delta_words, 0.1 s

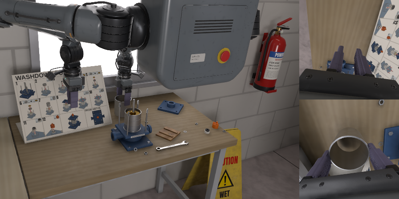R -79 691 1454, 0 100 0, 47 0 -88, 86. L -262 564 1119, 0 100 0, -48 0 88, 28. Base. Camera 1570, 4 42 91, 100 -9 0

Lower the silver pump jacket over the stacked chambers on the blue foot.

R left 1 up 21 away 1 close 10 L up 18 away 1 B500500500
